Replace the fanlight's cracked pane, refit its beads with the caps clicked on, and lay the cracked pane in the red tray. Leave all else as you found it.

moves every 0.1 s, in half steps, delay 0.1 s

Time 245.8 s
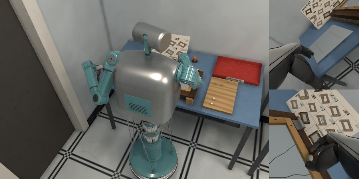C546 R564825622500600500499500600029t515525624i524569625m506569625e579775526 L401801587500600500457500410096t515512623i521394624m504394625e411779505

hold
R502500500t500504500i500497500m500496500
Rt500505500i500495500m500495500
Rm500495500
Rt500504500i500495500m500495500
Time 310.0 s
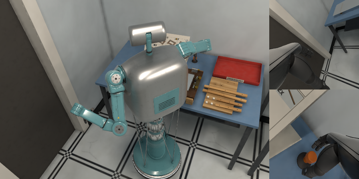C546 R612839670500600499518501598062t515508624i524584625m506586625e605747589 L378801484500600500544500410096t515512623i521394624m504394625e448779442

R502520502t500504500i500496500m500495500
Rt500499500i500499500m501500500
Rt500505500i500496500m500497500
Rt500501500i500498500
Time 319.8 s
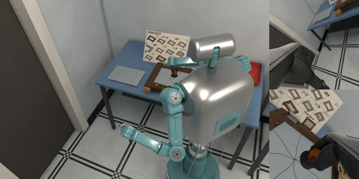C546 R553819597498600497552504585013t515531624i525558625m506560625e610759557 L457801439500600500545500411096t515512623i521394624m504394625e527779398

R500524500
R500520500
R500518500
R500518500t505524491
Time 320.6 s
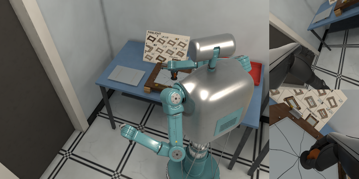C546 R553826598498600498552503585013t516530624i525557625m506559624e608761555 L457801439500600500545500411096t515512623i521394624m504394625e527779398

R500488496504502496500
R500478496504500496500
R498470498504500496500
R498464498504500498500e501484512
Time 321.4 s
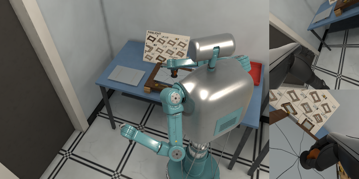C546 R553817597501600503553497585013t516530624i525558625m506559625e609758557 L457801440500600500545500411096t515512623i521394624m504394625e527779398

R500450500
R500464500
R500482500500500498500
hold
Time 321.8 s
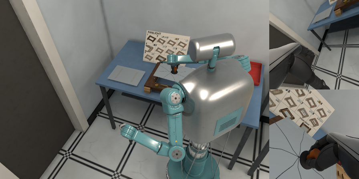C546 R553807597501600502553497585013t516530624i525558625m506559625e610755559 L457801440500600500545500411096t515512623i521394624m504394625e527779398

hold
hold
R516494498
R537494496
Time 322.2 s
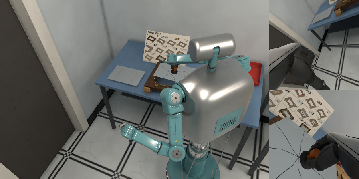C546 R553806597502600503553497585013t516530624i525558625m506559625e610755559 L457801440500600500545500411096t515512623i521394624m504394625e527779398

R567496493t502525491i496485493e569506515
R588498489e589506515
R604498489e605504511
R612496488e612500504
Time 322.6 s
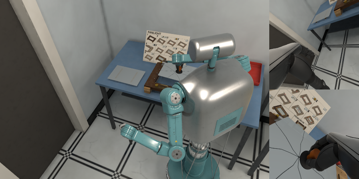C546 R565806596501600503553497585013t516530624i524558625m506559625e623756562 L457801440500600500545500411096t515512623i521394624m504394625e527780398

R616496488e615494496
R616496488e614488490
R616496488498502500500e612482484
R616498490e609474477
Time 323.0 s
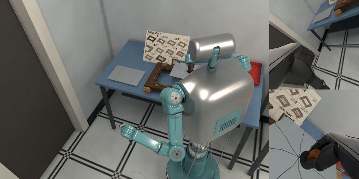C546 R588806593501600503552497585013t515530624i524558625m506559625e647755561 L457801440500600500545500411096t515512623i521394624m504394625e527779398

R615500496e606466471
R614500502e602458467
R616502508e597452462
R615504514e587446461
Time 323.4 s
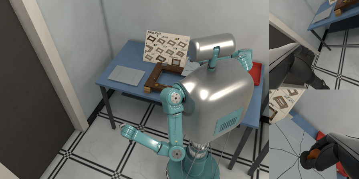C546 R612807592501600502553497585013t515530624i524558625m506559625e669749555 L457801440500600500545500411096t515512623i521394624m504394625e527779398

R612508522e575444460
R609510530e563446460
R609510538e550448465
R608512542
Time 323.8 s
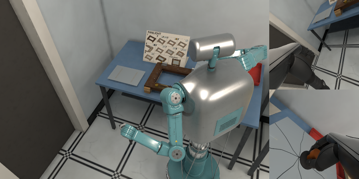C546 R636809597501600502553498585013t515530624i524558625m506559625e686738547 L457801440500600500545500411096t515512623i521394624m504394625e527779398

R606512543500502498500
R606512545
R604512545
R606512545
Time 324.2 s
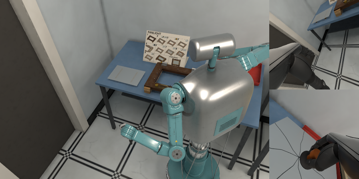C546 R658813606502600502554498584013t515530624i524558625m506559625e692730541 L457801440500600500545500411096t515512623i521394624m504394625e527779398

R604512545
R604510543
R596512540
R587510537
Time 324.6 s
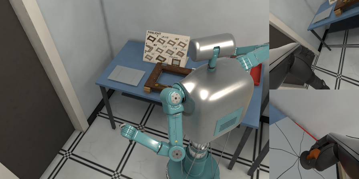C546 R680816615502600502554498584013t515530624i524558625m506559625e694728539 L457801440500600500545500411096t515512623i521394624m504394625e527779398

R564506527
R542502517502502500500
R519498508
hold
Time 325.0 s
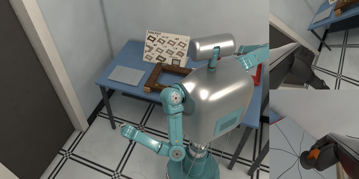C546 R694819621502600502554497584013t515530624i524558625m506559625e693730540 L457801440500600500545500411096t515512623i521394624m504394625e527779398

hold
hold
hold
hold
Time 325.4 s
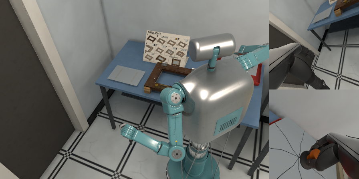C546 R695819622502600502554497584013t515530624i524558625m506559625e693730540 L457801440500600500545500411096t515512623i521394624m504394625e527779398

hold
hold
R498496498
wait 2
R500494500
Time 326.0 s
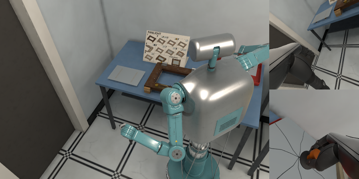C546 R695819622502600502554497584013t515530624i524558625m506559625e693730540 L457801440500600500545500411096t515512623i521394624m504394625e527779398

hold
R498502500
R498518498
R498540498
R500558500
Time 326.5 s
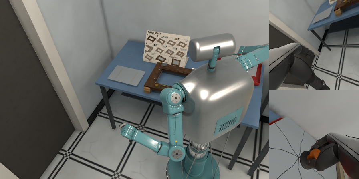C546 R695821621502600502554497584013t515530624i524558625m506559625e693732541 L457801440500600500545500411096t515512623i521394624m504394625e527779398

R498566500
R500562498
R500548498
R500532498e483522510
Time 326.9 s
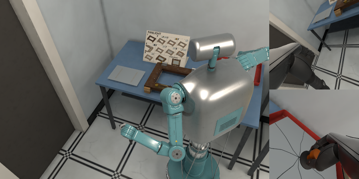C546 R695834622502600502554497584013t515530624i524558625m506559625e688741543 L457801440500600500545500411096t515512623i521394624m504394625e527779398

R500520500e487514509
R500514502e489512507
R498512496507500495500
R495504491519500488500
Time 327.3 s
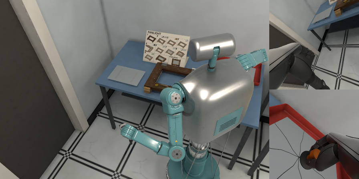C546 R695841621502600502554497584013t515530624i524558625m506559625e684745545 L457801440500600500545500411096t515512623i521394624m504394625e527779398

R493502487528500481500
R491504487532500479500
R491508487534498479500t503523492m500487493
R491512487537498478500
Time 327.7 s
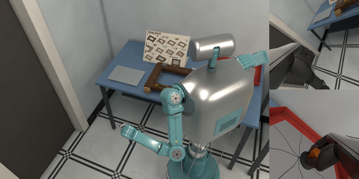C546 R694841620513597518553478582014t515532623i524560625m506561626e686747542 L457801439500600500545500411096t515512623i521394624m504394625e527779398

R491514489530498481500
Rt502523492i496483495m499486493
R498514496506500497500i497487496
hold
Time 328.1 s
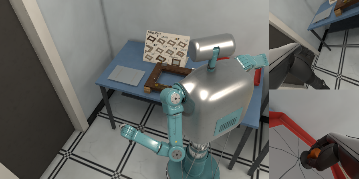C546 R693840619523591535549458576013t515532623i524559625m507561625e685752539 L456801439500600500545500411096t515512623i521394624m504394625e527779398

R500516498502500498500
hold
hold
R500504498
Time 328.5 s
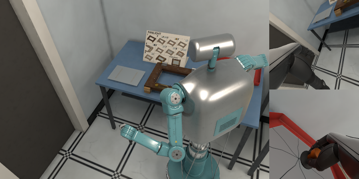C546 R693840619523590537549456576013t515533623i524560626m507562625e685752539 L456801439500600500545500411096t515512623i521394624m504394625e527779398

R500492498
R500476500498498500500t503524491
R500454500
R500426500496496502500
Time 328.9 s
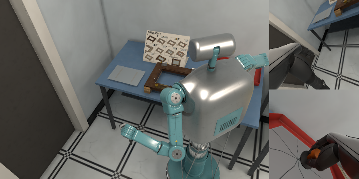C546 R693838619523590536548457576013t515532624i524559626m507561625e687750539 L457801440500600500545500411096t515512623i521394624m504394625e527779398

R496410500494492503500
R476406499492492503500
R448416497490492503500
R420444496490490503500
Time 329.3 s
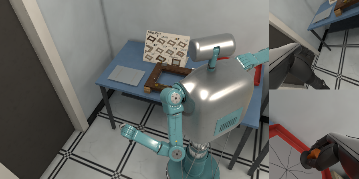C546 R691821619520592534546461580013t515532624i524559626m507561625e694735538 L457801440500600500545500411096t515512623i521394624m504394625e527779398

R402472494489488505500
R392490495489488505500
R390496494490490503500
R388498492490492503500t504525490m499488495e473536523
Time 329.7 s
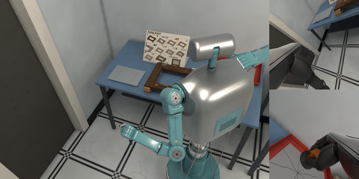C546 R672813618515595528540468586013t515532624i524559626m507561625e694732538 L457801439500600500545500411096t515512623i521394624m504394625e527779398

R388496492492492503500e469534527
R390496492492492503500
R390498492492490503500
R390496494492490503500
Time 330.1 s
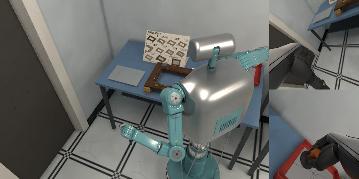C546 R649812616512597523536474590013t515532624i524559626m506561625e688740544 L457801439500600500545500411096t515512623i521394624m504394625e527779398

R388496494492492503500
R390496492492492503500
R390496492491492505500
R390496494491492505500e432532531
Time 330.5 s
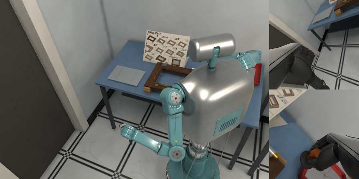C546 R626812614509598517530481593013t515532624i524559626m506561625e677749550 L457801440500600500545500411096t515512623i521394624m504394625e527779398

R390498494492492503500e426528532
R390496492494490503500e421526528
R390498492492490503500e419524524
R390496492492492503500e413518521
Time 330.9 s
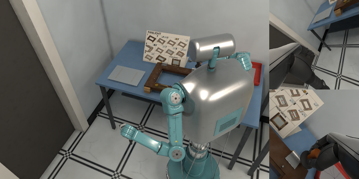C546 R603811613505599512525487596013t515532624i524559626m506561625e662756556 L457801440500600500545500411096t515512623i521394624m504394625e527780398

R390496492492492503500e410516519
R390496492494492503500e410510515
R390498492492490503500
R390496492492490503500m500489495
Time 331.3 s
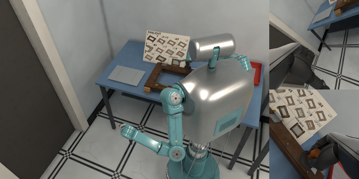C546 R580811611503600506520493598013t515532624i524559626m506561625e643759560 L457801440500600500545500411096t515512623i521394624m504394625e527779398

R396496493494492503500
R418496495496494504500
R444498498496496504500
R472498499498498502500
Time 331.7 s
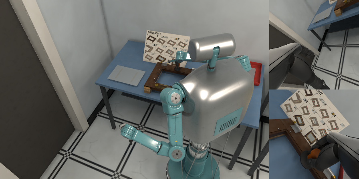C546 R559810610501600501514499599013t515532624i524559626m506561625e625759560 L457801439500600500545500411096t515512623i521394624m504394625e527779398

R490498499
hold
hold
hold
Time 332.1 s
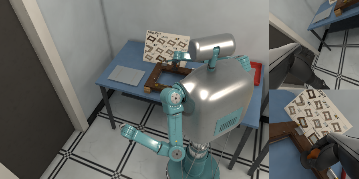C546 R555810609500600500513500599013t515532624i524559626m506561625e621759560 L457801439500600500545500411096t515512623i521394624m504394625e527779398

hold
R502502502
hold
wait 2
B502502500
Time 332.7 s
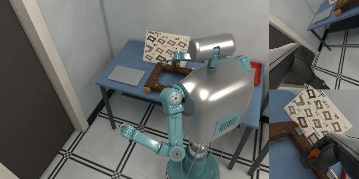C546 R555810610500600500513500599013t515532624i524559626m506561625e621759560 L457801440500600500545500411096t515512623i521394624m504394625e527779398

Rt503526490m499490496 B505507500
R498500500 B511514500
B516522500
B522529500
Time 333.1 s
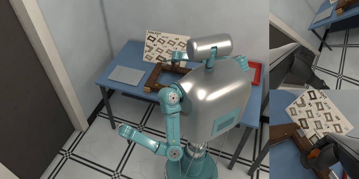C546 R550810610500600500513500599013t515532624i524559626m506561626e618759561 L452801440500600500545500411096t515512623i521394624m504394625e524779399

B526535499
B531540499
B534545499
B537549500
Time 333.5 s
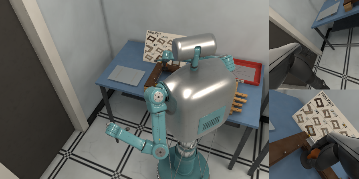C546 R531810614500600500513500599013t515532624i524559626m506561626e600759564 L432801444500600500545500411096t515512623i521394624m504394625e505779402

B539552500
B541554499
B542555499
B542555499
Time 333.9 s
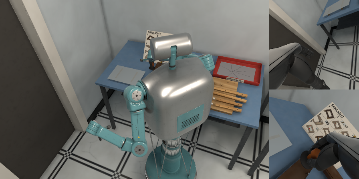C546 R503810619500600500513500599013t515532624i524559626m506561626e572759569 L403801450500600500545500411096t515512623i521394624m504394625e478779407

B541554500
B539552500
B536548500
B534544499
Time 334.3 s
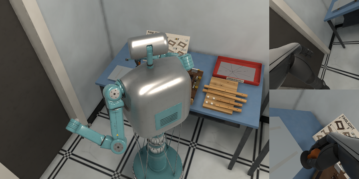C546 R474810625500600500513500599013t515532624i524559626m506561626e543759574 L374801455500600500545500411096t515512623i521394624m504394625e448779413

B530540499
B526535499
B521528500
B516521500
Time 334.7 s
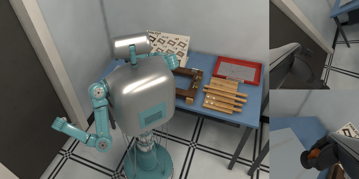C546 R453810629500600500514500599013t515532624i524559626m506561626e521759578 L354801459500600500544500410096t515512623i521394624m504394625e426779417

B511514500
B505507500
hold
hold
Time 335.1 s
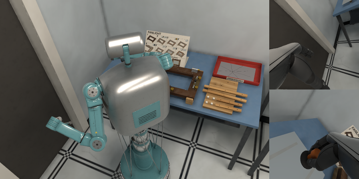C546 R447810630500600500514500599013t515532624i524559626m506561626e513759580 L347801461500600500544500410096t515512623i521394624m504394625e418779418

hold
hold
hold
hold
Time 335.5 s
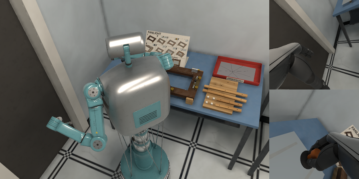C546 R447810630500600500514500599013t515532624i524559626m506561626e513759580 L348801460500600500544500410096t515512623i521394624m504394625e418779418

hold
R498522500500500498500
R496546500498500496500
R496576500497500494500
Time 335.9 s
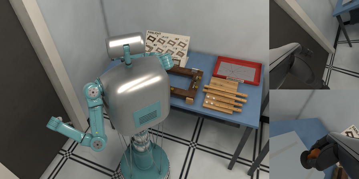C546 R447813630501600500514500599013t515532624i524559626m506561626e513759579 L348801460500600500544500410096t515512623i521394624m504394625e418779418

R494590501499500494500
R496584500
R498562500
R500542500500500500500
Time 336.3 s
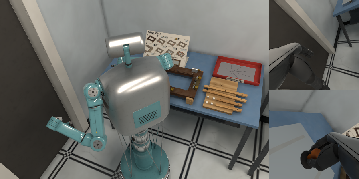C546 R446829630505600498514501599013t515532624i524559626m506561626e506763575 L348801460500600500544500410096t515512623i521394624m504394625e418779418

R500528500t503526489m500491496
R500522500
R500520500
hold
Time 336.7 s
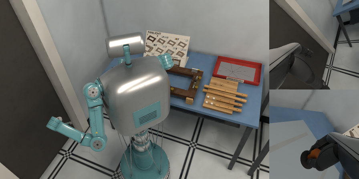C546 R446835630504600499514500599013t514532623i524559626m506562625e503765572 L348801460500600500544500410096t515512623i521394624m504394625e418779418

hold
R502504496500500500500
R502494496502500500500
R502484496504500498500
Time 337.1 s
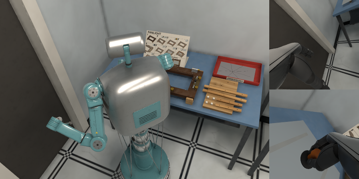C546 R446835630504600501513499599013t514533623i524559626m506562625e503765572 L348801460500600500544500410096t515512623i521394624m504394625e418779418

R502472496506500499500e515494510
R498462498506500501500e515488514
R498458500504500500500
R498446500
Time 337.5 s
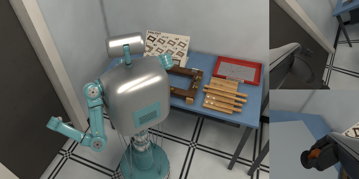C546 R446830629505600505514495599013t514533623i524559626m506562626e506765574 L348801460500600500544500410096t515512623i521394624m504394625e418779418

R498424500
R500402500
R506396499
R531406491e543474527
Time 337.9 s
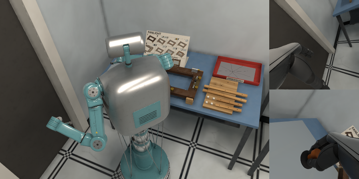C546 R446814629505600505514494599013t514533623i524559626m506562626e509761577 L348801461500600500544500410096t515512623i521394624m504394625e418779418

R558428482e570482521
R585460475500500498500e591494510
R602484470e605502497
R608498467e612502490
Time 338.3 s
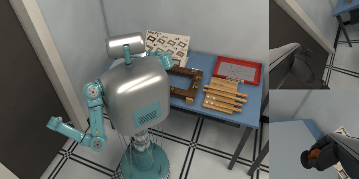C546 R459802625505600506513494599013t514533623i524559626m506562626e523758581 L348801461500600500544500410096t515512623i521394624m504394625e418779418

R608498467e610494483
R608498467e609486477
R608498467t505526489m500490497e609478473
R608500467e608470469
